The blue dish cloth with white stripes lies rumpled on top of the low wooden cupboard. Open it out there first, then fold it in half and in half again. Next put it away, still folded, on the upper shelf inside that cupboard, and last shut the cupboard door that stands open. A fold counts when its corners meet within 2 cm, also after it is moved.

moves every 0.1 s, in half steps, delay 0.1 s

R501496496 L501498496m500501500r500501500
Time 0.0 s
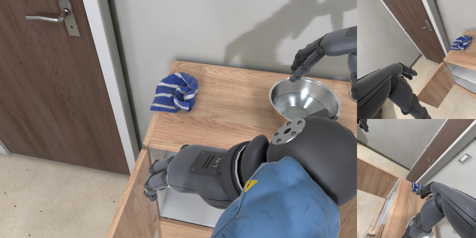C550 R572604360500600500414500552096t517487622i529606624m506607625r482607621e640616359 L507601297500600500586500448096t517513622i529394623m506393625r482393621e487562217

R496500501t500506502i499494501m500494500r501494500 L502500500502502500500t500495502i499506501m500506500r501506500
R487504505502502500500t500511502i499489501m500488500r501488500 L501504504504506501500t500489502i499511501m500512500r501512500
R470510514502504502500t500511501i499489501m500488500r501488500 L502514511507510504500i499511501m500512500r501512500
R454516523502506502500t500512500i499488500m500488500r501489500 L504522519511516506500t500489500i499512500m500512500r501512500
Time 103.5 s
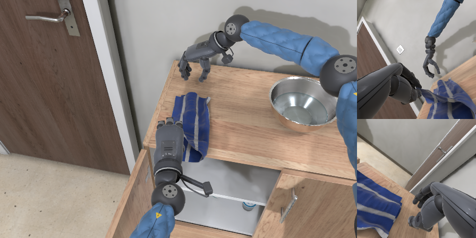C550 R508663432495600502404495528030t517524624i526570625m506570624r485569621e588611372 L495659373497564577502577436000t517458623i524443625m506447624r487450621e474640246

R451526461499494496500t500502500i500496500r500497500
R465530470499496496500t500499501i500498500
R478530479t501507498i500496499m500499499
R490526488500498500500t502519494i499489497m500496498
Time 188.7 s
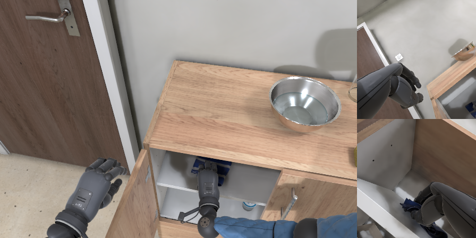C550 R519737391504561579503421561012t517534623i525563626m506562625r486560621e582690315 L462658338529564571477577440012t517468624i525439624m506439624r486439621e466641219

R502496500t500493501i500499499
R502494502t500490501i500501500m500503500r500504500
R502494502502500498500t500484501i501507500m500508500r499509500
R502494502t500483500i501508500m500508500
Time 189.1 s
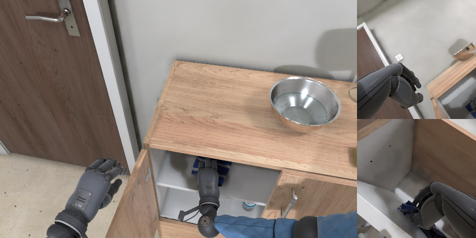C550 R519736391504560580503420560020t517529623i525565624m506565624r486565621e582690315 L462658338529564571477577440012t517468624i525439624m506439624r486439621e466641219

R502496500t500483500
R500496500
R500498498500498500500t500486501
R499498496502498500500
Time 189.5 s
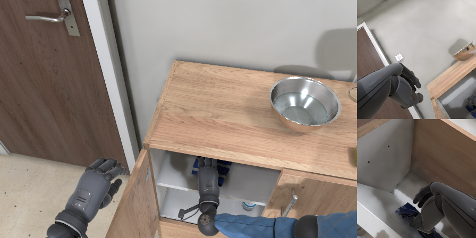C550 R519735392505559581503419559033t517522622i526572624m506572625r485572621e582690316 L462658338529564571477577440012t517468624i525439624m506439624r486439621e466641219

R496500491
R490502488
R489502485t501490502
R487502483
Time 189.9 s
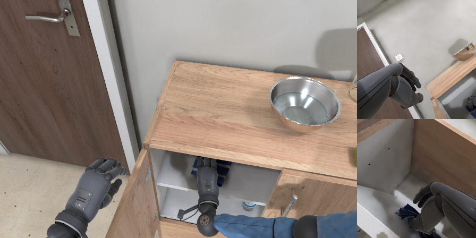C550 R517734391504558581503419558036t516519623i526572624m506572625r485572621e581690315 L462658338529564571477577440012t517468624i525439624m506439624r486439621e466641219

R488504481t501491502
R490504480t501491501
R490502478
R491502476
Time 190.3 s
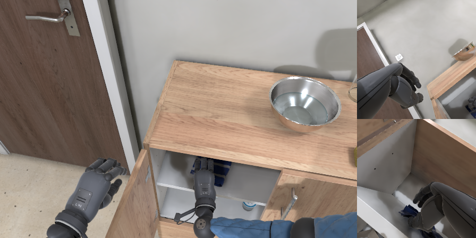C550 R515734388504558581503419558035t517521624i526572624m506572625r485572621e579690313 L462658338529564571477577440012t517468624i525439624m506439624r486439621e466641219

R491502476
R491502476t500490501
R492500470
R493498464
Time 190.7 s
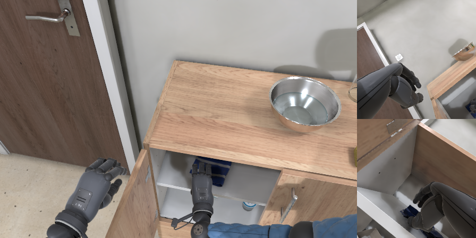C550 R512734384504558581503419558035t517521624i526572624m506572625r485572621e577691311 L462658338529564571477577440012t517468624i525439624m506439624r486439621e466641219

R494496458
R495494456t499492500
R497492463t499493500
R499494473t499495500
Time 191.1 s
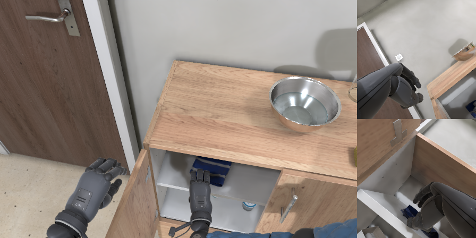C550 R511733375504558581503419558040t517516624i526572624m506572625r485572621e579692306 L462658338529564571477577440012t517468624i525439624m506439624r486439621e466641219

R499496485t500504499
Rt500507499
Rt500508499
hold
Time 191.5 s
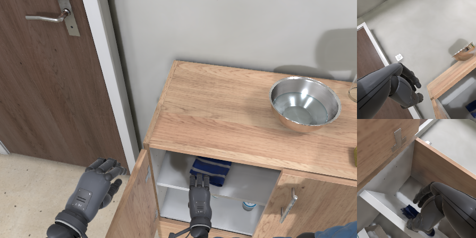C550 R511733373504559581503419558038t517518624i526572624m506572625r485572621e579692305 L462658338529564571477577440012t517468624i525439624m506439624r486439621e466641219

Ri500498500m500497500r500497500
R502494502496500497500t500504500i500496500m500495500r500495500
R499494504493500493500t500504500m500495500
R498494508488500487500t500504500i500496500r500497500e500498512
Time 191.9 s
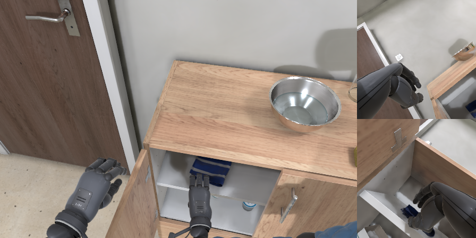C550 R511733373504559580502420559032t517522623i526571624m506570625r485570621e579692305 L462658338529564571477577440012t517468624i525439624m506439624r486439621e466641219

R498494512483500482500t500504500i500497500
R497492516478498477500m500499500r500499500
R496492518475498474500t500501500
R498492518475498472500t500504500i500498500m500498500
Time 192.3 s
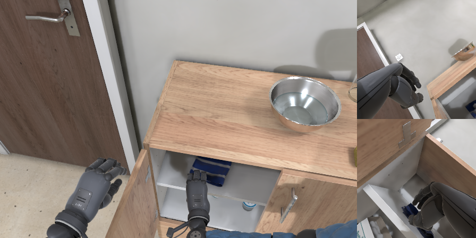C550 R510733376514569571489430571024t517526623i525566624m506566624r486567621e580692308 L462658338529564571477577440012t517468624i525439624m506439624r486439621e466641219

R496492520475498472500t501510498i500494499m500497499
R496494520475500474500t500501500i500500501m500501500
R498494520474500478500t500498500i500502500m500501500
R499496522473502480500
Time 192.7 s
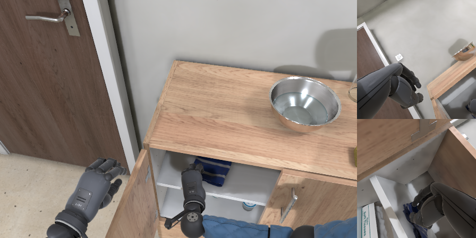C550 R510732380527577558478446581015t518533623i525563624m506564624r486567621e577691310 L462658338529564571477577440012t517468624i525439624m506439624r486439621e466641219

R499498524473502482500
R499498524473502484500
R501498527474504487500
R499498524476504489500
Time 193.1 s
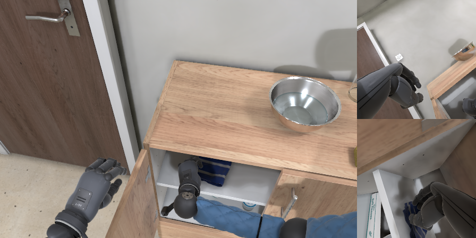C550 R510733385539582541473467591022t517528623i525566624m506566624r486566621e571688313 L462658338529564571477577440012t517468624i525439624m506439624r486439621e466641219

R500500518480502490500
R501498513485502493500
R502496509491502496500
hold
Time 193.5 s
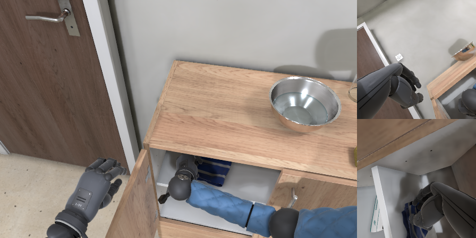C550 R510733389546585526473485595022t517528623i525566624m506566624r486566621e564683318 L462658338529564571477577440012t517468624i525439624m506439624r486439621e466641219

hold
hold
R500500498
R501504496
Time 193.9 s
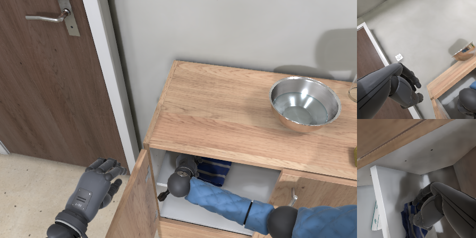C550 R510733389547585525473486595022t517528623i525566624m506566624r486566621e564683318 L462658338529564571477577440012t517468624i525439624m506439624r486439621e466641219

R501506496
R503508496
R502508498
R502508498
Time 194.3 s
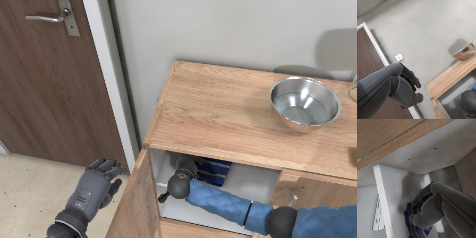C550 R510736389547585525473486595022t517528623i525566624m506566624r486566621e564683318 L462658338529564571477577440012t517468624i525439624m506439624r486439621e466641219

R502506500
R504506501
R504504501
R504504499
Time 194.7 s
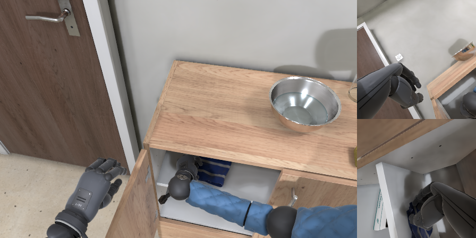C550 R510738389547585526473486595022t517528623i525566624m506566624r486566621e564683318 L462658338529564571477577440012t517468624i525439624m506439624r486439621e466641219

R502504498
R502504498
R504504499
hold
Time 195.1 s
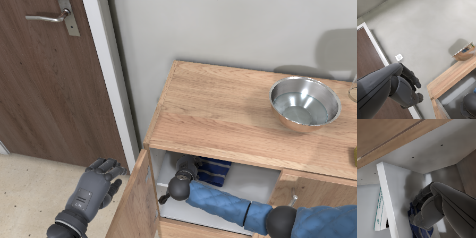C550 R510738389547585526473486595022t516528623i525566624m506566624r486566621e563683318 L462658338529564571477577440012t517468624i525439624m506439624r486439621e466641219

R502496498t502499501
hold
R502498498
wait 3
R505498497
R505496497
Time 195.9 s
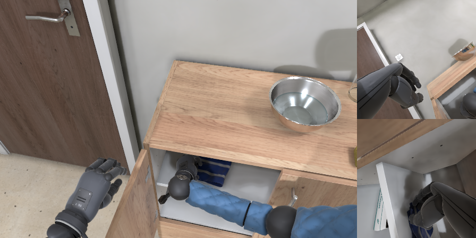C550 R510738389547585526473486595022t517527624i525566624m506566624r486566621e563683318 L462658338529564571477577440012t517468624i525439624m506439624r486439621e466641219

R504496499497500495500
R504496501493500493500
R502498502492500490500
R500498502492500490500
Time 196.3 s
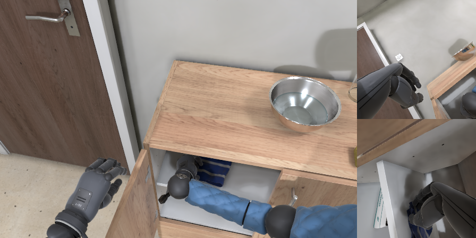C550 R511738389549584523473489596023t518527624i525566624m506566624r486566621e563682319 L462658338529564571477577440012t517468624i525439624m506439624r486439621e466641219

R500500500493500493500t499500499
R502500498497500495500
R502502498t499500500i500500501
R502504498
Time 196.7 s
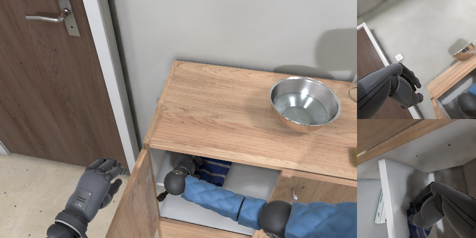C550 R511738390554582520473495596022t517527623i525566624m506566624r486566621e559679320 L462658338529564571477577440012t517468624i525439624m506439624r486439621e466641219

Ri500501501
hold
hold
R505506495502500500500i500503501
R505506495505500503500
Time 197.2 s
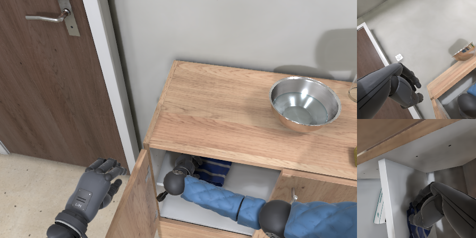C550 R510738390554581521473494596022t517527624i525565625m506566624r486566621e559679320 L462658338529564571477577440012t517468624i525439624m506439624r486439621e466641219

R505506495505500503500
R505506495505498503500i500504501
hold
hold
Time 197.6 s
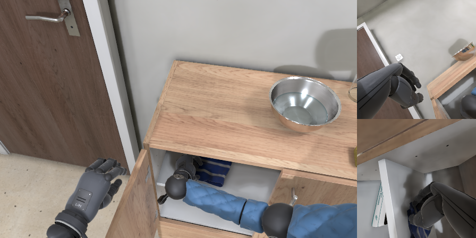C550 R510738390552582525472489595022t517527624i525565625m506566624r486566621e561681319 L462658338529564571477577440012t517468624i525439624m506439624r486439621e466641219

hold
Rt500502499i500503500m500499500r500499500
Rt500503499i500499500m500498500r500497500
R505504495t501508498i500496499r501493500
Rt501513497i499492498m500497499
Rt502518494i499488496m500496498
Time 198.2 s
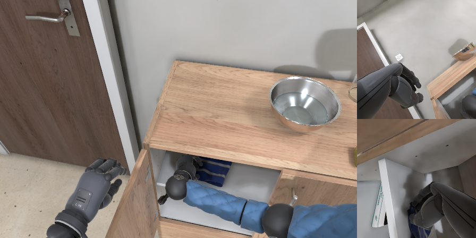C550 R511738390552582525472488595018t517530623i525565625m506564624r486564621e561681319 L462658338529564571477577440012t517468624i525439624m506439624r486439621e466641219

R506504493i499489497
Rt501509497m500497499r500499500
hold
Rt501505499i500494499r500499500
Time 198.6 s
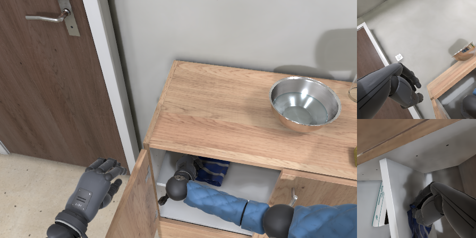C550 R511739389552582525472489595000t518544619i525558623m506560622r486559621e561681319 L462658338529564571477577440012t517468624i525439624m506439624r486439621e466641219

Rt501506498i499493498m500498500r500498500
R505504495r500498500
Rt501505499r500498500
Rt501502500i500495499r500498500
Rt500500501i500496499m500500501
R505502497t500498501i500497500m500501501r500498500
R505498497t500496502i500498500
R505496495t500496502i500499500m500501501
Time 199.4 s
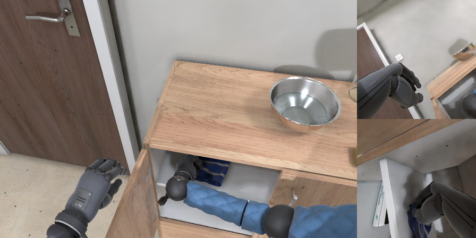C550 R511738389552582525472489595000t517543621i524557624m506559623r487555621e562682318 L462658338529564571477577440012t517468624i525439624m506439624r486439621e466641219

R505494495t500496502r500499500
R505494495t500497501r500499500
R503494495
R503496495t500498500r500499500
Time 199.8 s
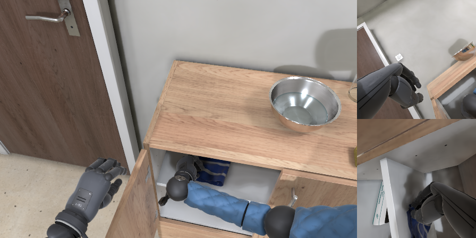C550 R511738388552582524472489595003t517539623i524557624m506560624r487554621e562682318 L462658338529564571477577440012t517468624i525439624m506439624r486439621e466641219

R503496495
hold
hold
hold
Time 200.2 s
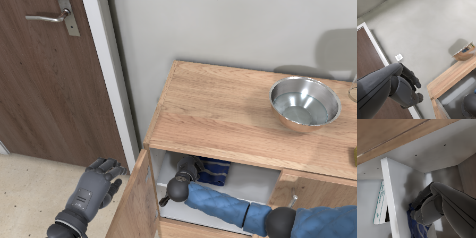C550 R512738387552582524472489595005t517537623i524557624m506560624r487553621e563683317 L462658338529564571477577440012t517468624i525439624m506439624r486439621e466641219

R501494496t500499501i500501501r500501500
R503492495t500497501i500503501m500501500r500504500
R504492493t500493501i501507501m500505501r499510500
R503492495t500492500i501508500m500506500r499511500
R503492496t500494500
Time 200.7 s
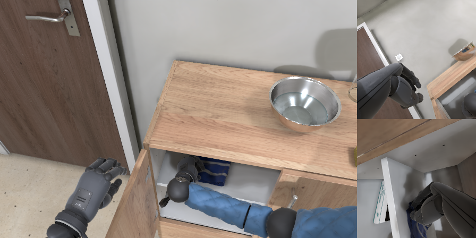C550 R512737387552582524472489595010t517534624i525560625m506561624r487557621e564683317 L462658338529564571477577440012t517468624i525439624m506439624r486439621e466641219

R502490498
R500486498i500501500
R501484496
R501482494
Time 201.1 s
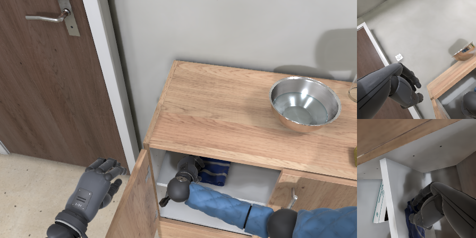C550 R512735386552582524472489595021t517528624i525566625m506566624r486565621e564684316 L462658338529564571477577440012t517468624i525439624m506439624r486439621e466641219

R500482492
R500486490
R500488490
R500492492
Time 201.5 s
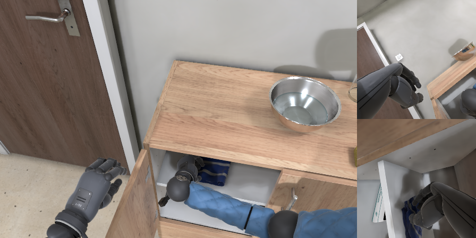C550 R512733385552582524472489595021t517528624i525566625m506566624r486565621e565684316 L462658338529564571477577440012t517468624i525439624m506439624r486439621e466641219

hold
hold
hold
R502496502500502500500t500494500i500505500m500506500r499506500
R502496509500504500500t500492500i501508500m500508500r499508500
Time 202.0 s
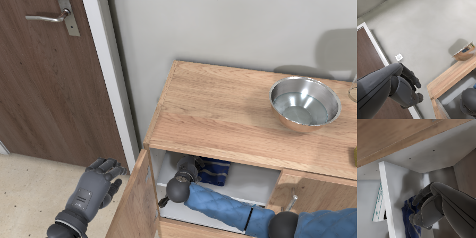C550 R512732384552582524472489595021t517528624i525566625m506566624r486565621e565685315 L462658338529564571477577440012t517468624i525439624m506439624r486439621e466641219

R504498511500506500500
R504498511500506500500
R502496511500506500500i500501500
R504498511
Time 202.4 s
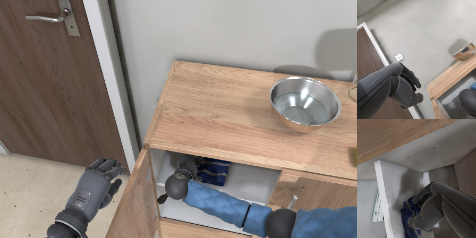C550 R512732387553582522476490597036t517521624i526573625m506573624r485573621e562682317 L462658338529564571477577440012t517468624i525439624m506439624r486439621e466641219

R505502507500504500500
R501506504
R500510502500502502500
R502510500500502500500
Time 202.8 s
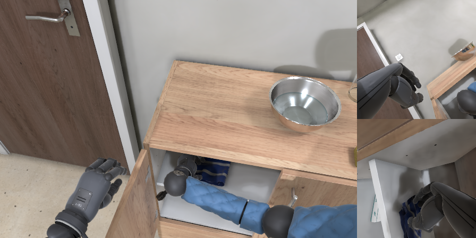C550 R512734388554582520479490597037t517520624i526573625m506573624r485573621e561681318 L462658338529564571477577440012t517468624i525439624m506439624r486439621e466641219

R502508498
R502506498
R502504500
R502504500
